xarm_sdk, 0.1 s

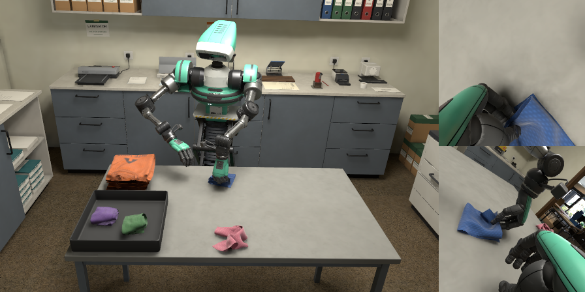R 564 -71 78, 15 24 -96, 48 83 29, 26, tips 15 26 125, 21 68 125, 4 68 125, -13 68 122, -28 70 110. L 607 106 30, -53 8 -84, -83 14 54, 0, tips 15 -41 124, 20 -55 125, 4 -52 126, -13 -47 122, -27 -49 110. Base. Camera 2235 295 1012, -89 -11 -44, -14 99 3
right.set_servo_cartesian([564.3, -71.5, 78.5, 163.4, 0.4, 149.7])
right.set_gripper_position(233)
right.move_thumb(15.0, 26.3, 124.7)
right.move_index(21.2, 67.7, 125.3)
right.move_middle(3.9, 67.6, 125.0)
right.move_ring(-12.6, 67.9, 121.5)
right.move_little(-28.1, 69.9, 109.5)
left.set_servo_cartesian([607.1, 106.0, 29.7, 147.6, -0.4, -99.3])
left.set_gripper_position(0)
left.move_thumb(15.0, -41.3, 123.5)
left.move_index(20.2, -55.2, 125.3)
left.move_middle(3.7, -52.2, 126.3)
left.move_ring(-12.6, -47.5, 122.0)
left.move_little(-27.1, -49.3, 109.5)
base.move(0.0, 0.0, 0.0)

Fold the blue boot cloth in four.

right.set_servo_cartesian([564.2, -71.6, 78.5, 163.4, 0.4, 149.7])
right.set_gripper_position(235)
right.move_thumb(14.9, 26.1, 124.8)
right.move_middle(3.9, 68.2, 125.1)
right.move_ring(-12.6, 68.6, 121.6)
right.move_little(-27.9, 70.2, 109.5)
left.set_servo_cartesian([609.4, 106.4, 29.9, 150.3, 0.0, -99.3])
left.move_thumb(18.9, -69.1, 109.2)
left.move_index(19.8, -39.7, 118.7)
left.move_middle(4.8, -42.3, 120.9)
left.move_little(-27.7, -49.6, 109.4)
